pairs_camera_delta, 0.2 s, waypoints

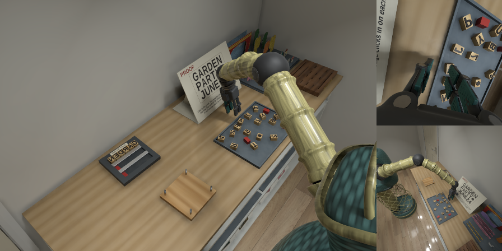R 238 -85 1593, 26 72 64, 74 28 -61, 38. Base. Camera 1149, 1 -71 -71

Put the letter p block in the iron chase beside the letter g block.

position x=+57 y=-22 z=+19 rotation rx=+6.8 ry=+14.8 rz=+8.6 | base forward=+0 left=+0 turn_left=+0.0
